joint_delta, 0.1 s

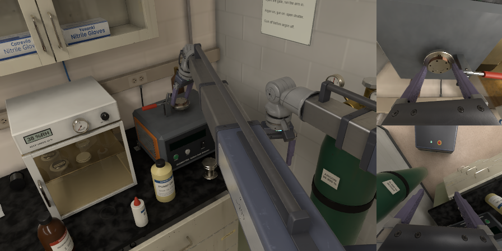R joints -28 42 82 0 -90 28, 513 76 240, 0 0 -100, 0 100 0, 80. L joints 10 192 216 -14 -70 37, 918 372 260, 30 28 -91, -69 72 0, 66. Torso joints 758. Camera -159 276 823, 84 6 -54, 2 -100 -8

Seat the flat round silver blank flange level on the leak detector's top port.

L496496496493507506500
